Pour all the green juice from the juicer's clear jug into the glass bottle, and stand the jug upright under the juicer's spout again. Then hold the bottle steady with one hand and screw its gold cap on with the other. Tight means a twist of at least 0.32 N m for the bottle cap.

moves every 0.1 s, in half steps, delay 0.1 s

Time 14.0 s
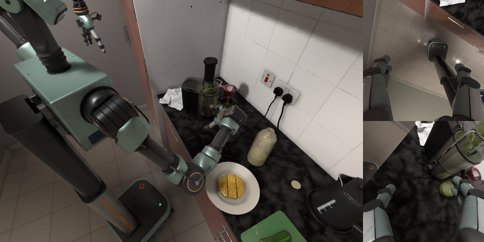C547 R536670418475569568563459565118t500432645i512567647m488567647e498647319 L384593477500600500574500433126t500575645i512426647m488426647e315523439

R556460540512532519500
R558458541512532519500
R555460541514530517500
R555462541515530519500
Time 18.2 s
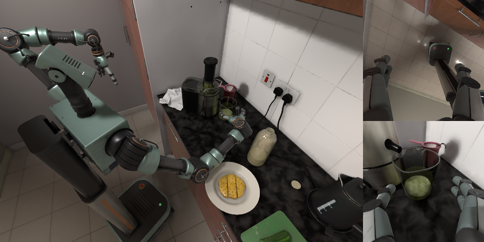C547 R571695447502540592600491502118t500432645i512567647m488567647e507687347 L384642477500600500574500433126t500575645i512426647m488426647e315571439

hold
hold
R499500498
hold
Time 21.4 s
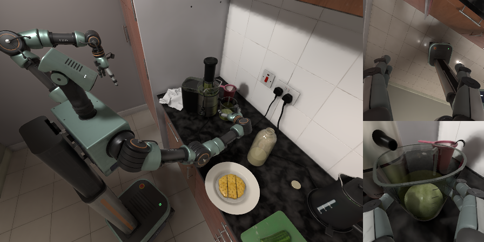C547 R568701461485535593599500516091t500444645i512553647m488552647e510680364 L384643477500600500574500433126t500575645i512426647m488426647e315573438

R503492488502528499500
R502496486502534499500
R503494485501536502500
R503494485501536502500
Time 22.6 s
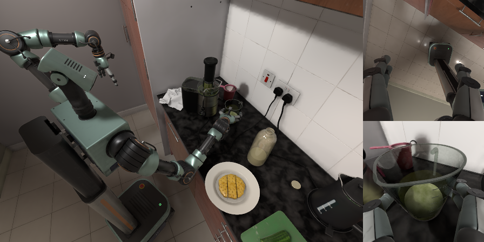C547 R573700453551535579584500446091t500444645i512553647m488552647e491702352 L384643477500600500574500433126t500575645i512426647m488426647e315573439

R502500493502520499500
R501500494500514500500
R501500494500510500500
R499500496
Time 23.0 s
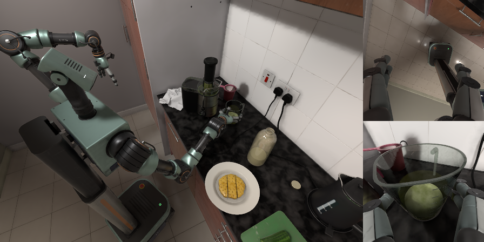C547 R574701452561534572576500436091t500444645i512553647m488552647e487704355 L384643477500600500574500433126t500575645i512426647m488426647e315573439

hold
hold
R499498498t500523500i500481500m500482500
Rt500507500i500495500m500495500
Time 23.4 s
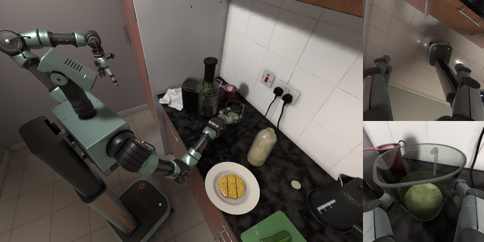C547 R574701452562534571576500434091t500444645i512553647m488552647e486705355 L384643477500600500574500433126t500575645i512426647m488426647e315573439

Rt500499500i500501500m500501500
Rt500498500i500502500m500502500
Rt500497500i500503500m500503500
Rt500496500i500504500m500504500
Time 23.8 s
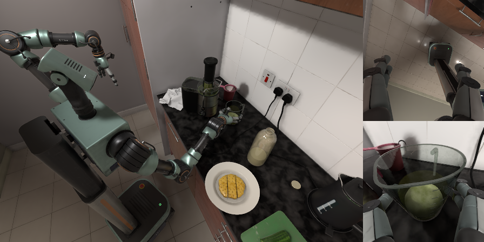C547 R574701452562534571576500435096t500442645i512555647m488554647e486705355 L384643477500600500574500433126t500575645i512426647m488426647e315573439

Ri500505500m500505500
Rt500498500i500503500
Rt500501500i500501500m500502500
hold
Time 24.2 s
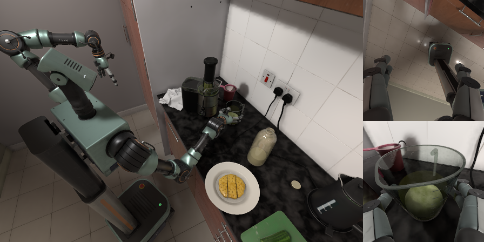C547 R574701452562534571576500435103t500439645i512559647m488559647e486705355 L384643477500600500574500433126t500575645i512426647m488426647e315573439

hold
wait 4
R500500497502492499500
R500500497502484499500
R502500496503478498500
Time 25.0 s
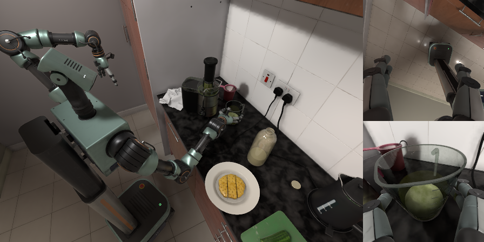C547 R574702452559534573578500437102t500440645i512559647m488559647e487705355 L384643477500600500574500433126t500575645i512426647m488426647e315573439

R502500496504474499500
R502500496504472499500
R503498498505468496500
R503500498505466496500
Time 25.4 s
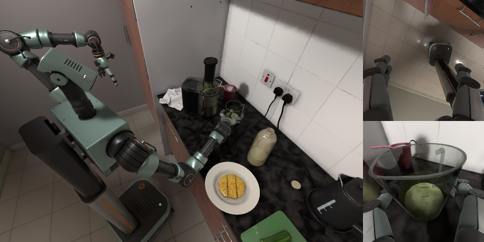C547 R574702452544531584589500454102t500440645i512559647m488559647e492702349 L384643477500600500574500433126t500575645i512426647m488426647e315573439

R502500496506466498500
R502500496504466499500
R503498498506468498500
R502498499504474499500
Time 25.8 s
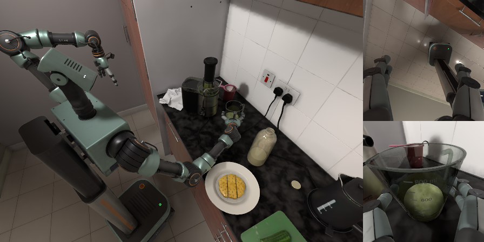C547 R575702452523527593597500476102t500440645i512559647m488559647e499697347 L384643477500600500574500433126t500575645i512426647m488426647e315573439

R500498500504478499500
R499498498503482500500
R499498498503486500500
hold
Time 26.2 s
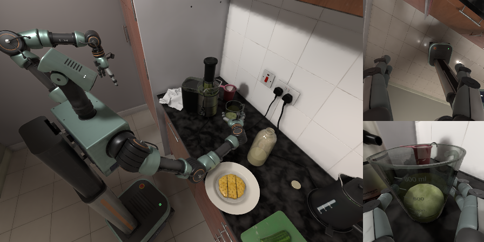C547 R575703452507524597600500492102t500440645i512559647m488559647e505691350 L384643477500600500574500433126t500575645i512426647m488426647e315573439

hold
hold
Rt500506500i500495500m500495500
hold
Ri500495500m500495500
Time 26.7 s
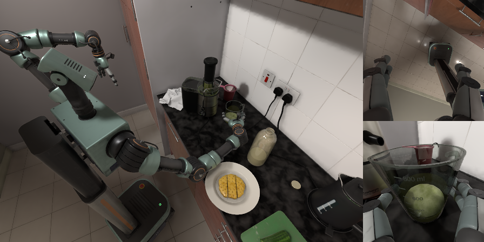C547 R575703452507524597600500493098t500442645i512557647m488557647e505691351 L384643477500600500574500433126t500575645i512426647m488426647e315573439

Rt500499501i500499500m500499500
Rt500511502i500491501m500491501
Rt500524501i500482501m500482501
Rt500532498i500476500m500476500
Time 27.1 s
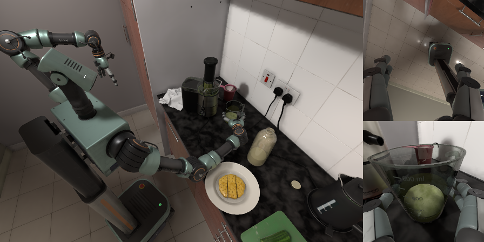C547 R575703452507524597600500493095t500443646i512555647m488555647e505691351 L384643477500600500574500433126t500575645i512426647m488426647e315573439

hold
Rt500532497i500475499m500475499
hold
Rt500531497
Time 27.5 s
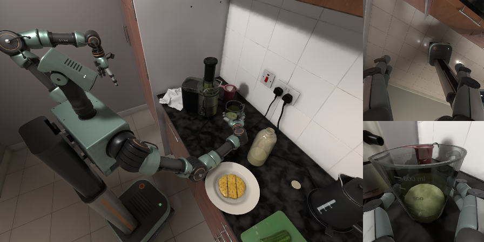C547 R575703452507524597600500493093t500445646i512555647m488554647e505691351 L384643477500600500574500433126t500575645i512426647m488426647e315573439

hold
R499494498
R499482498
R498468497502504499500
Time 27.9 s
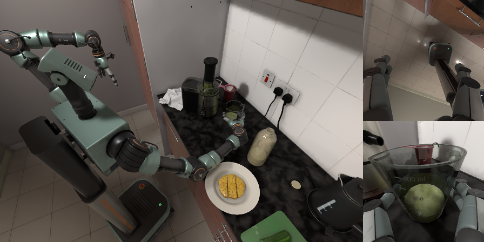C547 R575702452507524597600500493093t500445646i512555647m488554647e505691351 L384643477500600500574500433126t500575645i512426647m488426647e315573439

R498462497502508496500
R493466495502510496500
R491468492503516495500
R490470487502522493500
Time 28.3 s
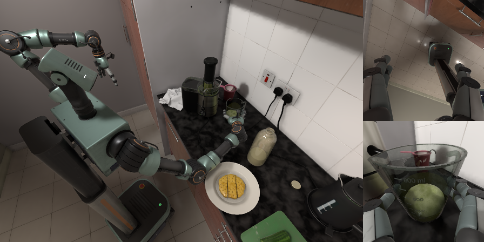C547 R575696452513523596599498487093t500445646i512555647m488554647e504693348 L384643477500600500574500433126t500575645i512426647m488426647e315573438

R488474481501528492500
R484476477503530490500
R481476469503534490500
R479476460501536489500
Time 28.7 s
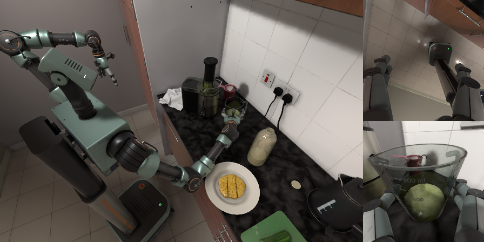C547 R573691448534521592594492466093t500445646i512555647m488554647e499699341 L384643477500600500574500433126t500575645i512426647m488426647e315573439

R477474452501536489500
R477474444500536490500
R476472437500536490500
R474470429500538490500
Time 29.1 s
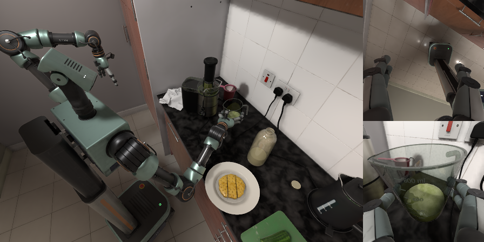C547 R568686435561517577579485440093t500445646i512554647m488554647e488706331 L384643477500600500574500433126t500575645i512426647m488426647e315573439

R474468421498538491500
R473466417498538491500
R475464410497538492500
R478464408497536492500
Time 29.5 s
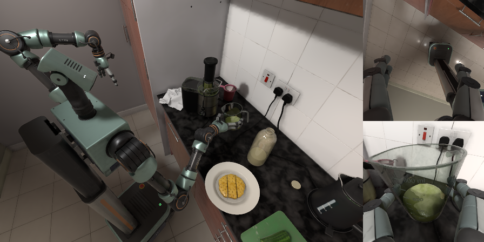C547 R563680420579514560562480424093t500445646i512554647m488554647e483708324 L384643477500600500574500433126t500575645i512426647m488426647e315573439

R481466408495536494500
R484466408495536494500
R490466406495536494500
R494466408493536495500
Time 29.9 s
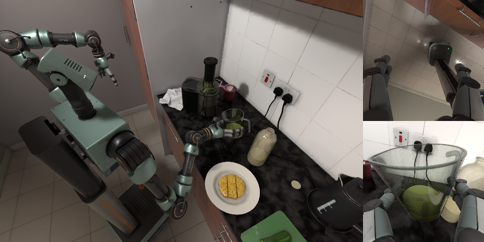C547 R560672400592511538540475411093t500445646i512554647m488554647e481706315 L384643477500600500574500433126t500575645i512426647m488426647e315573439

R501468408493536495500
R506468407493536495500
R516468406493536495500
R524468407492538496500
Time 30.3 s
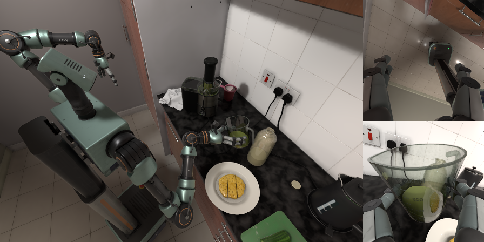C547 R561665379599508511513471405093t500445646i512554647m488554647e490695302 L384643477500600500574500433126t500575645i512426647m488426647e315573439

R536470410489538496500
R549472416489538496500
R559472420486538495500
R567474427486536495500
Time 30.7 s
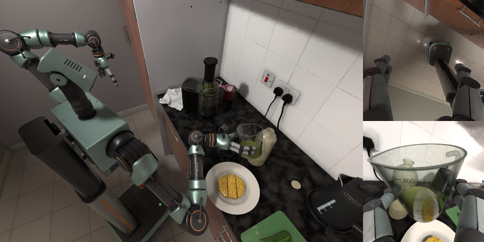C547 R569660363599505487490465407093t500445646i512554647m488554647e500681295 L384643477500600500574500433126t500575645i512426647m488426647e315573439

R573476438482532496500
R576476448479530496500
R570478463473526495500
R558482477471520495500
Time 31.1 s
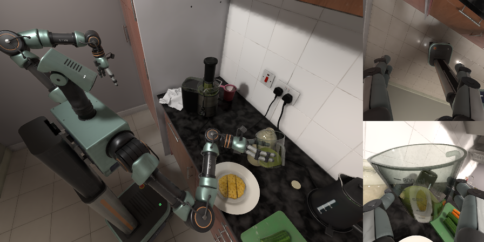C547 R584655350594499465469453417093t500445646i512554647m488554647e505675296 L385643477500600500574500433126t500575645i512426647m488426647e315573439

R542484492469514496500
R528486501470510498500
R515488506473504498500
R506488508478502497500
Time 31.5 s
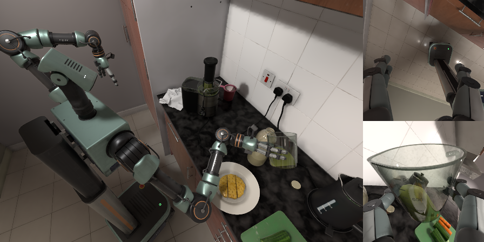C547 R593652349590488458460436434093t500445646i512554647m488554647e504685308 L385643477500600500574500433126t500575645i512426647m488426647e315573439

R502490506485500497500
R499494506490500497500
R497496502494500499500
hold
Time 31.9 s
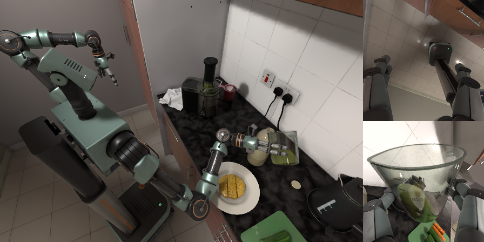C547 R594651350589483458459431440093t500444646i512554647m488554647e504688309 L385643477500600500574500433126t500575645i512426647m488426647e315573439

hold
hold
hold
hold
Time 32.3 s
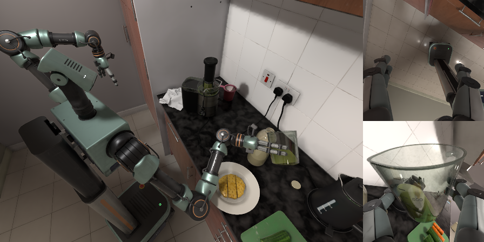C547 R594651350589483459459431440093t500444646i512554647m488554647e504687309 L385643477500600500574500433126t500575645i512426647m488426647e315573439

hold
hold
R494494505496500501500
R492490509491502502500
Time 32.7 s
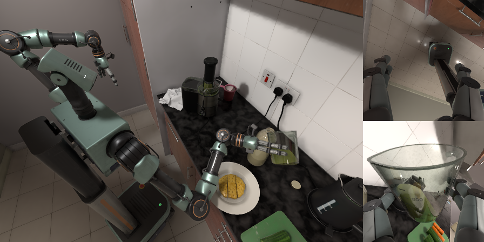C547 R594651350589483459459431440093t500444646i512554647m488554647e504687309 L385643477500600500574500433126t500575645i512426647m488426647e315573439

R495490509489502499500
R498490507486500498500
R498492504487500500500
R496490501489500499500
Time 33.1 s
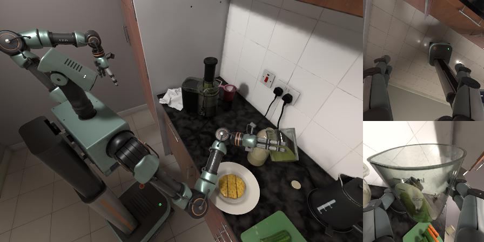C547 R593650352589479460459426447093t500444646i512554647m488554647e503689312 L385643477500600500574500433126t500575645i512426647m488426647e315573439

R496492501489500499500
R497492502489500499500
R497494502492500499500
R497494502494500499500
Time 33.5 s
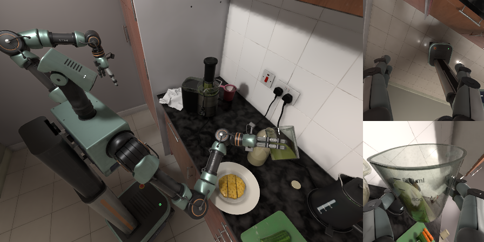C547 R593649353589476461458422454093t500444646i512554647m488554647e502690311 L385643477500600500574500433126t500575645i512426647m488426647e315573439

R497494502494500499500
R498494501494500499500t500534497i500473499m500473499
R497494500494500499500
R497494500494500499500
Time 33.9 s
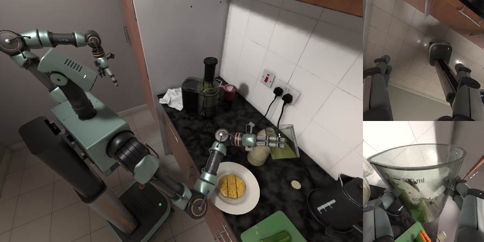C547 R593648353589474462458420456092t500444646i512554647m488554647e502690311 L385643477500600500574500433126t500575645i512426647m488426647e315573439

R497494500494500499500
R497494500
R497494500497500500500
R497494500496500498500
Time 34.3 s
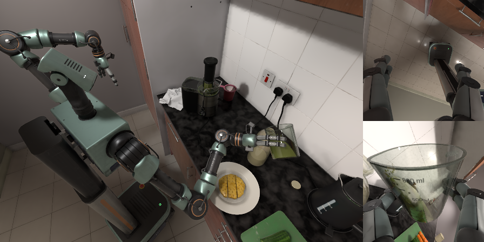C547 R593648354589473463458419459092t500444646i512554647m488554647e502690311 L385643477500600500574500433126t500575645i512426647m488426647e315573439

R497494500494500499500
hold
R497494500497500500500
R497494500494500499500
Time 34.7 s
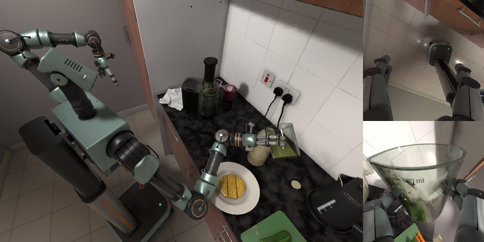C547 R593647354589472464458418462092t500444646i512554647m488554647e502690310 L385643477500600500574500433126t500575645i512426647m488426647e315573439

hold
R497494500496500498500
R497494500496500498500
R497496500496500501500
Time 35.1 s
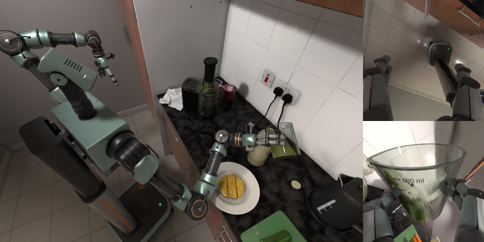C547 R593647354589470465457417464092t500444646i512554647m488554647e502689310 L385643477500600500574500433126t500575645i512426647m488426647e315573439

R497494500496500501500
hold
R497494500496500498500
R497494500494500499500
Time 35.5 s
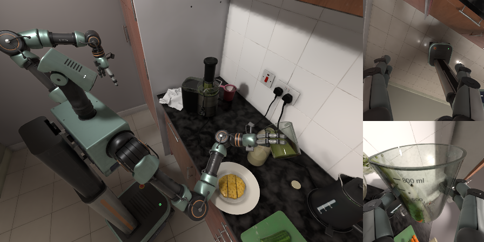C547 R593647354589469466458416466092t500444646i512554647m488554647e502689309 L385643477500600500574500433126t500575645i512426647m488426647e315573439

R497494500
R497492500497500500500
R497492500496500498500
R497492500494500499500
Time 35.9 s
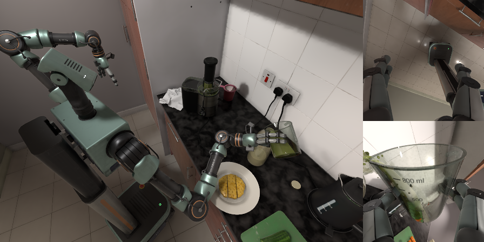C547 R593646354589468467458415469092t500444646i512554647m488554647e502689309 L385643477500600500574500433126t500575645i512426647m488426647e315573439

R497494500494500499500
hold
R497494500497500500500
R496492501494500499500
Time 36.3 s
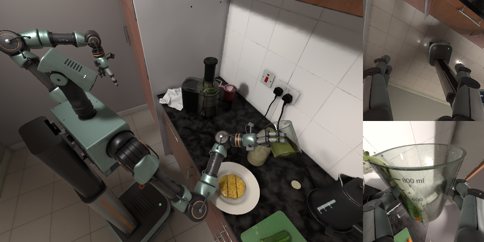C547 R593645354589467468457414472092t500444646i512554647m488554647e502688308 L385643477500600500574500433126t500575645i512426647m488426647e315573439

hold
R497494500497500500500
R497494500497500500500
R497494500494500499500
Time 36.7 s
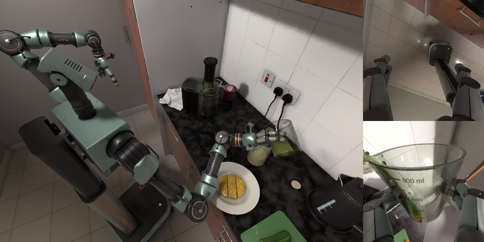C547 R593645355589466469457413475092t500444646i512554647m488554647e502688308 L385643477500600500574500433126t500575645i512426647m488426647e315573439

R497494500494500499500
R497494500
R497494500497500500500
R497494500494500499500
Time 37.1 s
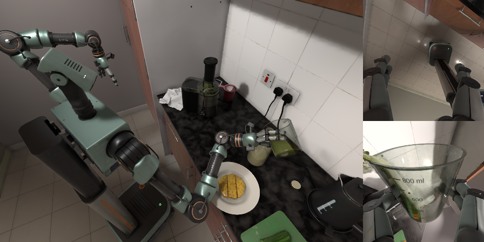C547 R593644355588465470457413477092t500444646i512554647m488554647e502688307 L385643477500600500574500433126t500575645i512426647m488426647e315573439

R497494500
R497492500497500500500
R497492500496498498500
R497494500494498499500
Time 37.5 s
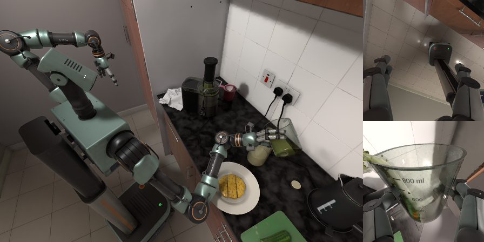C547 R593643355588463471457412480092t500444646i512554647m488554647e503687306 L385643477500600500574500433126t500575645i512426647m488426647e315573439

R497494500496500501500
R497494500497500500500
R497494500496500498500
R497494500494500499500
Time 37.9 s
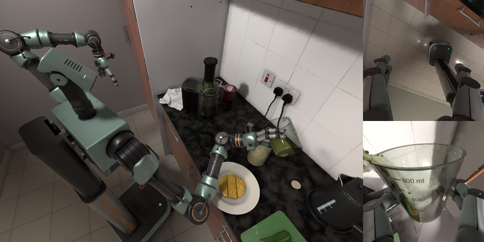C547 R593643356589462473457411482092t500444646i512554647m488554647e503686305 L385643477500600500574500433126t500575645i512426647m488426647e315573439

R497494500
R497494500497500500500
R497494500496500498500
R497494500494500499500
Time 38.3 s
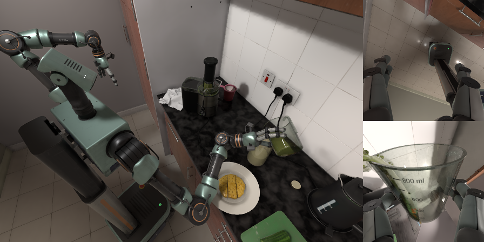C547 R593642356588461474457411485092t500444646i512554647m488554647e503685305 L385643477500600500574500433126t500575645i512426647m488426647e315573439

R497494500
R497494500497500500500
R497496500497500500500
R497496500
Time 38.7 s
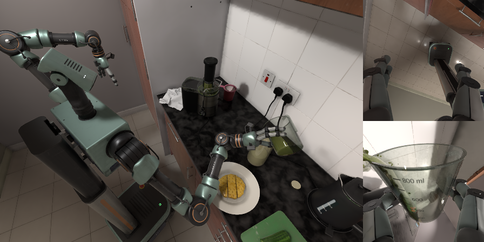C547 R593642356588461475457411488092t500444646i512554647m488554647e503685304 L385643477500600500574500433126t500575645i512426647m488426647e315573439

hold
hold
hold
hold
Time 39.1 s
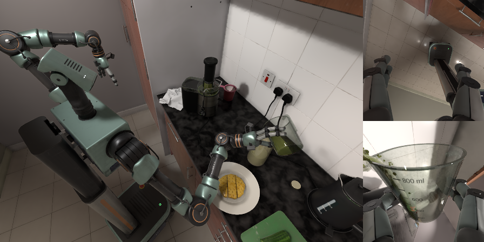C547 R593642356588461475457411488092t500444646i512554647m488554647e503685304 L385643477500600500574500433126t500575645i512426647m488426647e315573439

R497496500497500500500
R497494500
R497494500496500498500
R497494500
